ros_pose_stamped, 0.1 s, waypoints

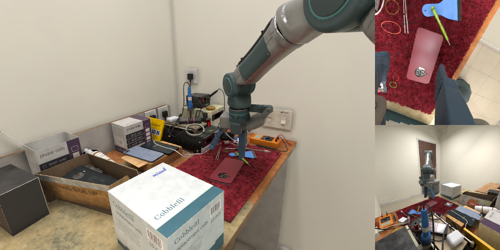R 726 65 92, 8 -7 -99, -59 -81 1, 90. Camera 78 315 442, 94 -11 -33, -13 -99 -5
pose: {position: {x: 0.7258, y: 0.0651, z: 0.0916}, orientation: {x: 0.950, y: -0.309, z: 0.047, w: 0.022}}
gripper: {position: 0.0900}

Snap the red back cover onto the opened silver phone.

pose: {position: {x: 0.7168, y: 0.0673, z: 0.1231}, orientation: {x: 0.943, y: -0.298, z: 0.144, w: -0.040}}
